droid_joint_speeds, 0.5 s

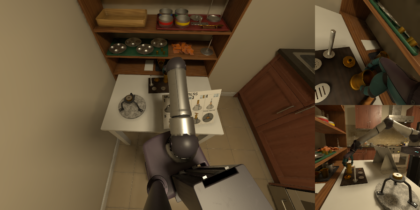R joints 15 72 -18 51 64 41 -78, 743 -198 96, 0 0 -100, 96 29 0, 44, tips 15 16 124, 24 74 125, 6 75 125, -10 40 65, -22 39 58. Torso joints 725. Base. Camera 9 132 835, 49 -16 -86, -31 -95 0

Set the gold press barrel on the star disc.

[-0.02, -0.13, -0.05, 0.03, -0.02, 0.20, -0.07, 0.70, 0.002, 0.017, -0.005, -0.001, -0.012, -0.002, 0.001, -0.011, -0.002, 0.000, 0.000, -0.009, 0.001, 0.002, -0.005, 0.001, 0.000, 0.000, 0.000]
